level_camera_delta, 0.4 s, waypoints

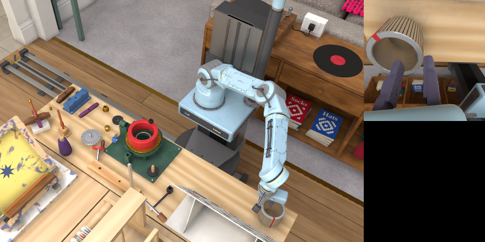R 360 1297 676, -1 100 -1, -94 -1 34, 30. Base. Camera 1423, 3 77 63, 100 -4 0

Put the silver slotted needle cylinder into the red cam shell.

R506548505500500499500 B500500500
